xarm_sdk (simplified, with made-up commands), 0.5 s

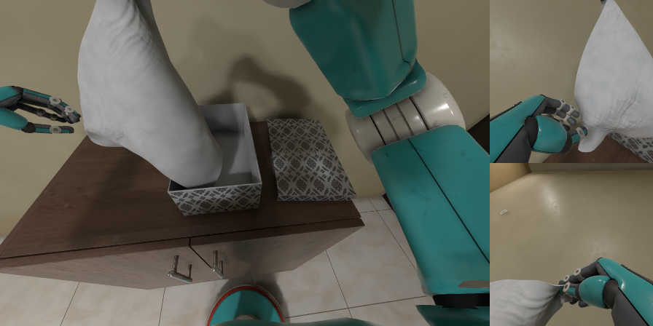R 370 76 380, 51 61 -60, 50 36 79, 0, tips 9 29 83, 14 34 83, 3 30 84, -8 28 80, -17 30 72. L 360 236 228, 24 -60 -76, -88 19 -43, 11, tips 11 -22 82, 14 -45 83, 3 -42 84, -10 -42 82, -20 -42 75. Head -6 50. Camera 127 -6 378, 64 -7 -76, -11 -99 0
right.set_servo_cartesian([369.7, 75.7, 379.6, 127.5, -6.9, 135.2])
right.set_gripper_position(0)
right.move_thumb(9.3, 29.4, 82.6)
right.move_index(14.4, 33.5, 83.0)
right.move_middle(2.6, 29.8, 83.5)
right.move_ring(-8.3, 28.2, 79.8)
right.move_little(-17.3, 30.3, 72.4)
left.set_servo_cartesian([359.6, 236.3, 227.9, -150.9, -28.9, -117.4])
left.set_gripper_position(148)
left.move_thumb(10.6, -22.5, 81.8)
left.move_index(14.0, -44.7, 82.7)
left.move_middle(2.7, -42.2, 84.1)
left.move_ring(-9.9, -41.7, 81.5)
left.move_little(-19.8, -41.8, 74.5)
head.move(-6.3, 49.6)

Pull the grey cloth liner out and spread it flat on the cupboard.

right.set_servo_cartesian([367.7, 170.3, 371.2, 122.5, -2.5, 141.2])
right.set_gripper_position(6)
right.move_thumb(12.4, 49.8, 73.4)
right.move_index(12.1, 20.7, 76.8)
right.move_middle(3.0, 23.1, 80.2)
right.move_ring(-8.3, 28.6, 79.8)
right.move_little(-17.4, 30.7, 72.3)
left.set_servo_cartesian([340.4, 315.2, 200.6, -158.3, -45.0, -111.1])
left.set_gripper_position(461)
left.move_thumb(10.0, -8.8, 82.0)
left.move_index(13.9, -52.7, 82.7)
left.move_middle(2.3, -53.8, 83.0)
left.move_ring(-7.8, -53.2, 80.5)
left.move_little(-17.7, -54.3, 72.1)
